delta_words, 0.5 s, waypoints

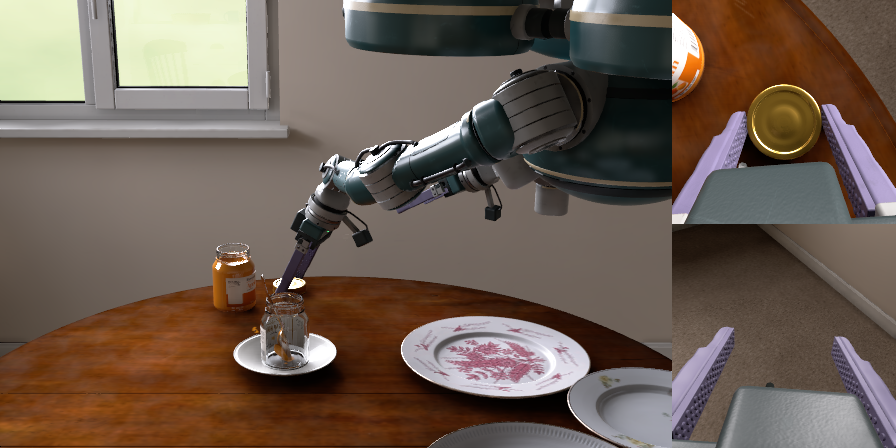R 159 455 1655, -66 51 55, 64 0 77, 80. L -80 546 1443, -41 90 15, 35 0 94, 60. Camera 560, 0 29 96, 100 0 0

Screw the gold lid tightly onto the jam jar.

R right 0 L near 1 tipaway 0 close 10
